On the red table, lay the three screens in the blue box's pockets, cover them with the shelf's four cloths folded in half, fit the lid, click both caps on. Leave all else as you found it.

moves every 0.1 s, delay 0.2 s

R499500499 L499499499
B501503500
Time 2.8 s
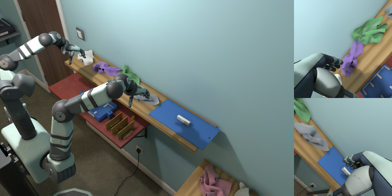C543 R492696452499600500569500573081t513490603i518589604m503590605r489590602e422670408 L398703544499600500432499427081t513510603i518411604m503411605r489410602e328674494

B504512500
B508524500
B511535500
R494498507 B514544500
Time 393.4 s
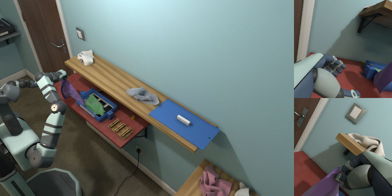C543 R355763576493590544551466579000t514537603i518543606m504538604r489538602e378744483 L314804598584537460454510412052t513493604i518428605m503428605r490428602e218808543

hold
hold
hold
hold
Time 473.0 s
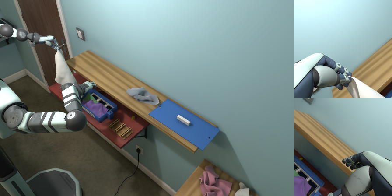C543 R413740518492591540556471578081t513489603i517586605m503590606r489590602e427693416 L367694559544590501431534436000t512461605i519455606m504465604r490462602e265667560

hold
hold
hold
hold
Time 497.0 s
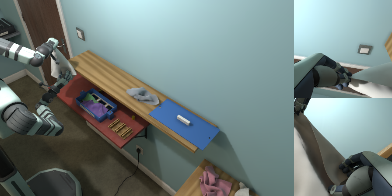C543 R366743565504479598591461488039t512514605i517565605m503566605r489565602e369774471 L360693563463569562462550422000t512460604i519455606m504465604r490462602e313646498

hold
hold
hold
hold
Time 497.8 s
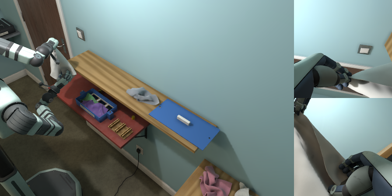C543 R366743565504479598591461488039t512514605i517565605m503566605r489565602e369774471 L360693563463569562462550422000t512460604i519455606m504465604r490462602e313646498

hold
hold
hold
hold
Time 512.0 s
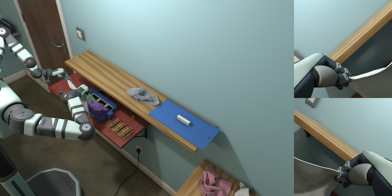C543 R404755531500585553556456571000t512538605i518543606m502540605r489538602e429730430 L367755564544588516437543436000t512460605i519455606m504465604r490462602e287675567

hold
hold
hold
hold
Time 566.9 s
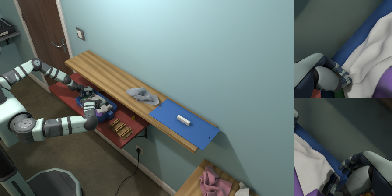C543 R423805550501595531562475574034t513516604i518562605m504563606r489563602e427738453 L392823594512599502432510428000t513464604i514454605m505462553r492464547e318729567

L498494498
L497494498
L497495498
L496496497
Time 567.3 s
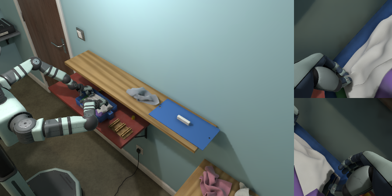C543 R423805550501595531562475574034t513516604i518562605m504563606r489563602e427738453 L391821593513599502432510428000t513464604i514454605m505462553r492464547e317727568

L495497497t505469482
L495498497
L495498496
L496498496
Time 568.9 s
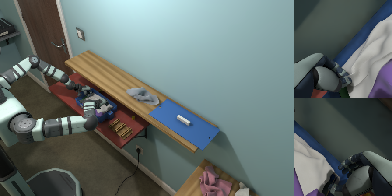C543 R423805550501595531562475574034t513516604i518562605m504563606r489563602e427738453 L389820591512599502432510428000t512464604i514454605m505462553r492464547e315724569

hold
L499499499
hold
hold
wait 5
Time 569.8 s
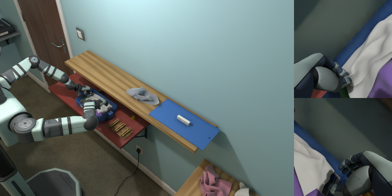C543 R423805550501595531562475574034t513516604i518562605m504563606r489563602e427738453 L389820591512599502432510428000t512464604i514454605m505462553r492464547e315724569

hold
hold
hold
hold
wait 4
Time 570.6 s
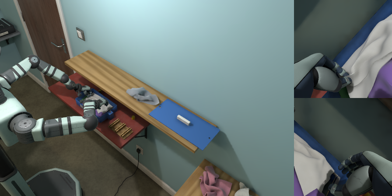C543 R423805550501595531562475574034t513516604i518562605m504563606r489563602e427738453 L389820591512599502432510428000t512464604i514454605m505462553r492464547e315724569

hold
hold
hold
hold
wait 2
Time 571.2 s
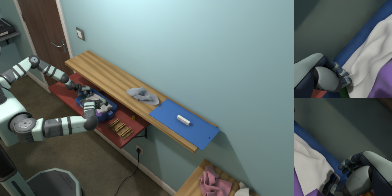C543 R423805550501595531562475574034t513516604i518562605m504563606r489563602e427738453 L389820591512599502432510428000t512464604i514454605m505462553r492464547e315724569

hold
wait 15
L499498499
L499496499
L499495499
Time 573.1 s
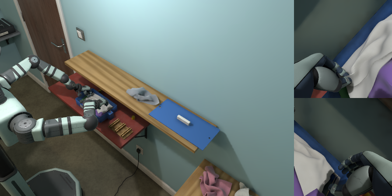C543 R423805550501595531562475574034t513516604i518562605m504563606r489563602e427738453 L389820591512599502432510428000t512464604i514454605m505462553r492464547e315724569

L498495499
L498494500
L498493500
L498493499499500500500
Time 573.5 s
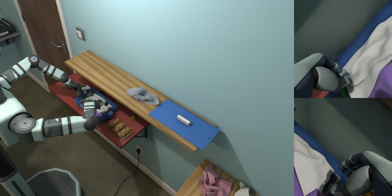C543 R423805550501595531562475574034t513516604i518562605m504563606r489563602e427738453 L388818591512599502432510428000t512464604i514454605m505462553r492464547e315723569

L498493498
L497495498499500502500
L497496497498500503500
L497496497497500503500
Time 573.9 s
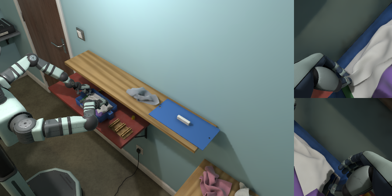C543 R423805550501595531562475574034t513516604i518562605m504563606r489563602e427738453 L388816591512599501432509427000t512464604i514454605m505462553r492464547e314721569

L497497497496500503500
L497498498497500502500
L497499498498500502500i506529482
hold
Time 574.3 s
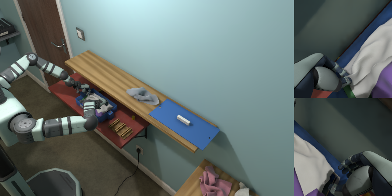C543 R423805550501595531562475574034t513516604i518562605m504563606r489563602e427738453 L387814590508600496432503427000t512464604i514454605m505462553r492464547e314719569

hold
L499499499
hold
hold
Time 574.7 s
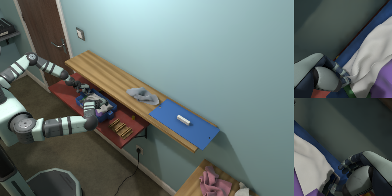C543 R423805550501595531562475574034t513516604i518562605m504563606r489563602e427738453 L386814590506600494431500427000t511464604i514454605m505462553r492464547e314719569

hold
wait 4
L498501499
L498502498
L498503497
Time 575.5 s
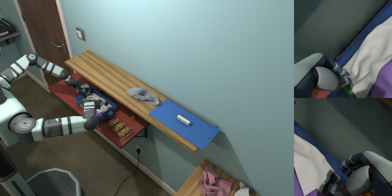C543 R423805550501595531562475574034t513516604i518562605m504563606r489563602e427738453 L386814590506600494431500427000t511463604i514454605m505462553r492464547e314719569

L497504497
L497505497
L497505497
L497505497
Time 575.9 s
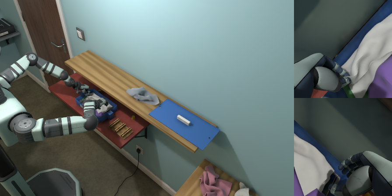C543 R423805550501595531562475574034t513516604i518562605m504563606r489563602e427738453 L386816589506600495431500427000t511463604i514454605m505462553r492464547e314720569

L498505497
L498505497
L498505498
L498504498
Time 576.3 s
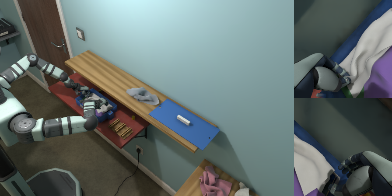C543 R423805550501595531562475574034t513516604i518562605m504563606r489563602e427738453 L385818588506600494431500427000t511463604i514454605m505462553r492464547e314721569

L499502498
L499501499
hold
hold
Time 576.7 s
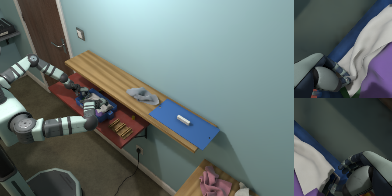C543 R423805550501595531562475574034t513516604i518562605m504563606r489563602e427738453 L385820587506600494431500427000t511463604i514454605m505462553r492464547e314722569

hold
hold
hold
hold
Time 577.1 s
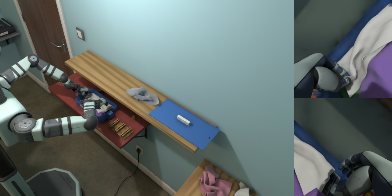C543 R423805550501595531562475574034t513516604i518562605m504563606r489563602e427738453 L384821587506600494431500427000t511463604i514454605m505462553r492464547e314722569

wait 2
Lt505478489i504522488m500500501r500500501
Lt502500498i500502497m500500503r500501504
Lt502520501i499484500m500500506r500502506
Lt502524501i499481501m500501508r500501505
Lt501523501i499480501r500501505
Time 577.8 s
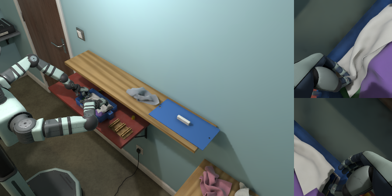C543 R423805550501595531562475574034t513516604i518562605m504563606r489563602e427738453 L385821587506600494431500427000t511464604i514453605m505462554r492464548e314722569

L500499499t500511500i499491500
Lt500503500i500498500
L499499499i500501500m500500501
hold
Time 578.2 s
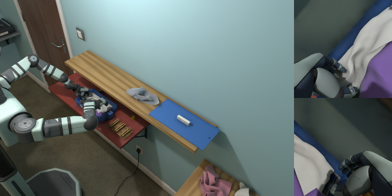C543 R423805550501595531562475574034t513516604i518562605m504563606r489563602e427738453 L385821587506600494431500427026t513487604i513434605m505463562r492466555e314722569

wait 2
L499499499500500501500
hold
L499498498
hold
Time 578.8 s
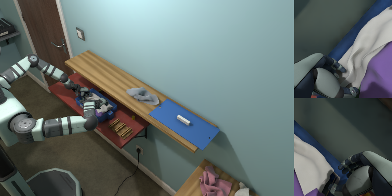C543 R423805550501595531562475574034t513516604i518562605m504563606r489563602e427738453 L384821587506600494431500427026t513487605i513434605m505464562r492466555e315722569

hold
hold
hold
L499499499
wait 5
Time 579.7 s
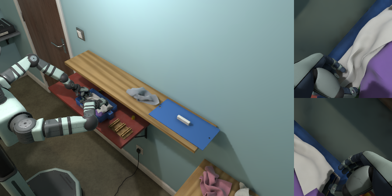C543 R423805550501595531562475574034t513516604i518562605m504563606r489563602e427738453 L384820587505600494431499427026t513487605i513434605m505464562r492466555e315722569

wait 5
L499499499
L499498499
L499495499
L499493498
L499490498
L499487498500500499500
L499485497501500498500
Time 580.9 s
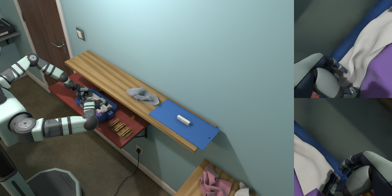C543 R423805550501595531562475574034t513516604i518562605m504563606r489563602e427738453 L384818586505600494431499427026t513487605i513434605m505464562r492466555e314721569

L498485496501500497500
L497484496502500495500e490494504
L495485496503500495500e488496505
L495484496503500494500e488494504
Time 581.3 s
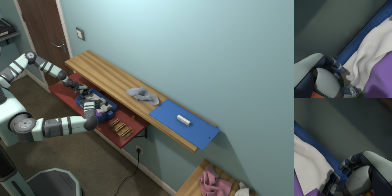C543 R423805550501595531562475574034t513516604i518562605m504563606r489563602e427738453 L384812585509600496432503427026t513487605i513434605m505464562r492466555e312716569

L494485495503500494500
L495486495503500494500
L495488496503500494500
L496490497503500495500
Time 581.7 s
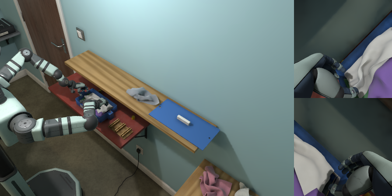C543 R423805550501595531562475574034t513516604i518562605m504563606r489563602e427738453 L383805584518598500432512428026t513487605i513434605m505464562r492466555e306713571

L497492497502500497500
L498495497501500498500
hold
L499499499
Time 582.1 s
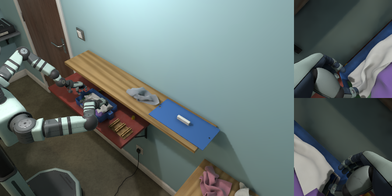C543 R423805550501595531562475574034t513516604i518562605m504563606r489563602e427738453 L381802583524597504433519428026t513487605i513434605m505464562r492466555e303711572

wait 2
Ri500501500m500499499
Rt500494501i499508501m500492496r500495498
Rt500485501i497518501m500481483r501483489
Rt500478500i496523499m501476467r502471469
Rt500479498i496518497m502483463r502476462
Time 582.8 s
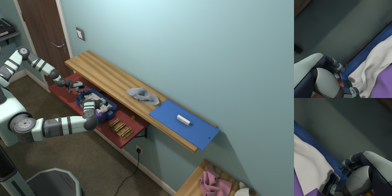C543 R423805550501595531562475574037t513513605i517567606m504558603r489560601e427738453 L381802583524597504433520428026t513487605i513434605m505464562r492466555e302711572

Rm501494476r501489469
Rr501498485
Rm500500497r500499494
Rr500501496
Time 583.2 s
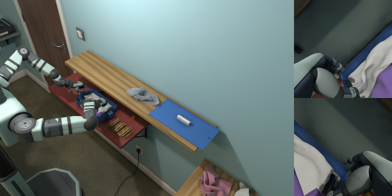C543 R423805550501595531562475574058t513491604i513586605m505537565r491533561e427738453 L381802583524597504433520428026t513487605i513434605m505464562r492466555e302711572

Rt500503501i500497500
Rt500507501i500493500r500501498
R500499500t500510501i500491500
R500499501500500499500t500511500i500492499
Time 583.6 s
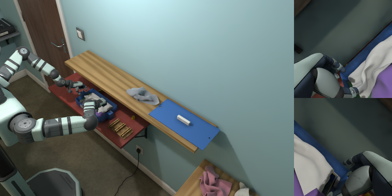C543 R423805550501595531562475574056t513491604i513582606m505537563r491534556e427738453 L381802583524597504433520428026t513487605i513434605m505464562r492466555e302711572

R500499502500500498500t500510500i500493499
R500500503499501498500t500511500i500491500
R500500504499501498500t500511500i500490500
R500499504499501497500t500511500i500489500
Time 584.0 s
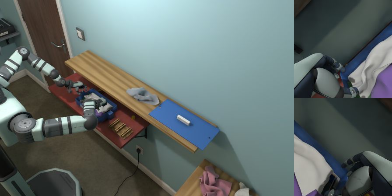C543 R423805551502595531562474574038t513504604i513572605m505537563r492534556e427738454 L381802583524597504433520428026t513487605i513434605m505464562r492466555e302711572

R500500504499501497500t500510500i500489500
R501500504499501497500t500509500i500489500
R501500504499500497500t500509500i500489500
R500499505499500497500t500510500i500495500
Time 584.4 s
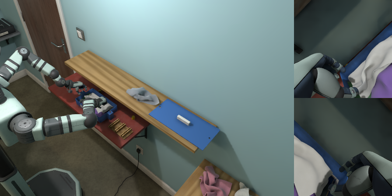C543 R424806553506595529562473573019t513516605i513559605m505537563r492534556e426738457 L381802583524597504433520428026t513487605i513434605m505464562r492466555e302711572

R501500504500501497500t500511500i500494500
R501500504500501497500t500503499i501494499m500500499r500500499
R500500504499501497500t501512495i503483494m500500497r500500498
R500499505499501497500t500501500i500499500m500499500r500501500
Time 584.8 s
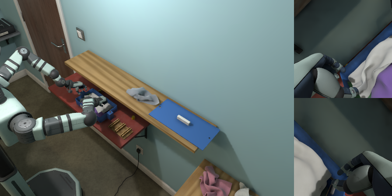C543 R424806555511595528562471573003t513528605i513550606m505537563r492534556e424738460 L381802583524597504433520428026t513487605i513434605m505464562r492466555e302711572

R500499505499501497500t500504499i500498499r500500501
R501500504499501497500t500505499i500497499m500500497r500500498
R501500504499501497500t500498501i500504501m500501500r500499500
R501500504499500497500t500501500i500501500
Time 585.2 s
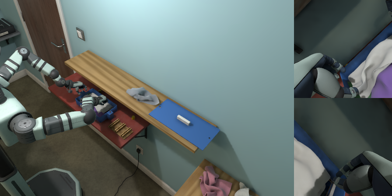C543 R425806558515595527561470573000t513532603i514543604m505536562r492534555e423739463 L381802583524597504433520428026t513487605i513434605m505464562r492466555e302711572

R501500504500500497500t500501500m501500500r500500499
R500500504500501498500t500499501i499502501m500500501r500501501
R500501503t501506498i501495498m500500499r500501500
R501502503500500499500t501514495i502487495m500500497r500500498
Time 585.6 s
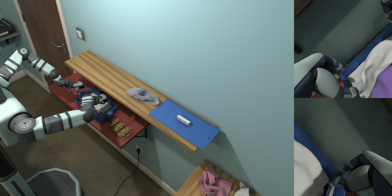C543 R426806560520595526560468573000t513532603i514544604m506537561r492533554e421739466 L381802583524597504433520428026t513487605i513434605m505464562r492466555e302711572

R501502503t500498501i500503501m500500501r500500501
R501502503i499505502
R501503503
R501503503
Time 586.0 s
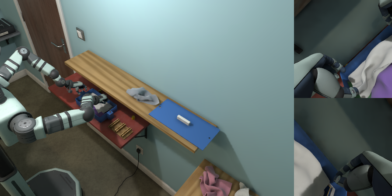C543 R426808562521595525560467573000t513533604i514545604m506537561r492534554e420739468 L381802583524597504433520428026t513487605i513434605m505464562r492466555e302711572

R501502503
R501502503
R501502503
R501502503
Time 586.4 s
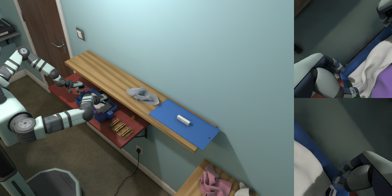C543 R427809563521595525560468573000t513531605i513548606m505537562r491534556e419740470 L381802583524597504433520428026t513487605i513434605m505464562r492466555e302711572

R501503502
R501503502
R500502503
R501502503
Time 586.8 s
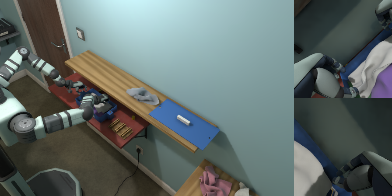C543 R428811565521595525560468573000t513531605i513548606m505537562r491534556e418741471 L381802583524597504433520428026t513487605i513434605m505464562r492466555e302711572

R501502502
R500501501
R499500500
R499500499
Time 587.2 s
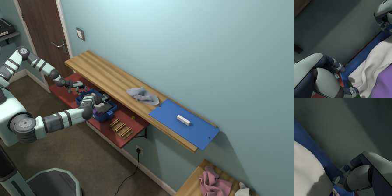C543 R428812567521595525560467573000t513531605i513548606m505537562r491534556e417742473 L381802583524597504433520428026t513487605i513434605m505464562r492466555e302711572

hold
R500499499
hold
hold
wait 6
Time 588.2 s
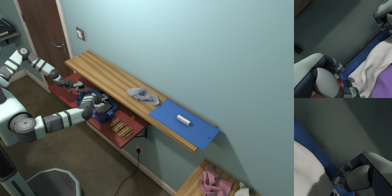C543 R428812567521595525560467573000t513531605i513548606m505537562r491534556e416742473 L381802583524597504433520428026t513487605i513434605m505464562r492466555e302711572

R500499498
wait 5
R500500499
R500501499
R499502499
R500503500
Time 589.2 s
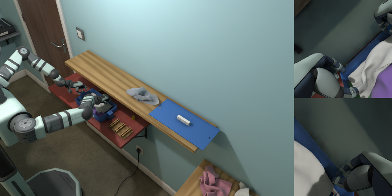C543 R428812567521595525560467573000t513531605i513548606m505537562r491534556e417742473 L381802583524597504433520428026t513487605i513434605m505464562r492466555e302711572

R500504500
R500504500
R500504500
R500505499
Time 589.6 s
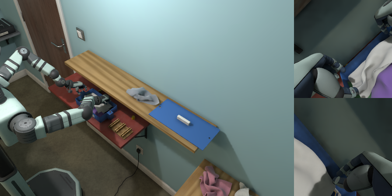C543 R428814567521595525560468573000t513531605i513548606m505537562r491534556e416743474 L381802583524597504433520428026t513487605i513434605m505464562r492466555e302711572

R500505499
R500505500
R500504500
R500504500
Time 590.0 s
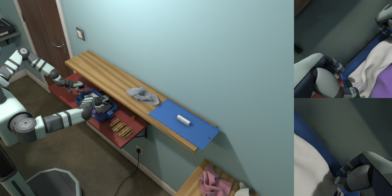C543 R429816567521595525561467573000t513531605i513548606m505537562r491534556e415744474 L381802583524597504433520428026t513487605i513434605m505464562r492466555e302711572

R500504500499500499500e496507503
R500505500
R500505500
R500504499
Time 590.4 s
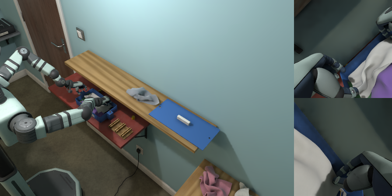C543 R429819568521595524560468573000t513531605i513548606m505537562r491534556e414746475 L381802583524597504433520428026t513487605i513434605m505464562r492466555e302711572

R500504499
R500505499
R500505499
R500504499
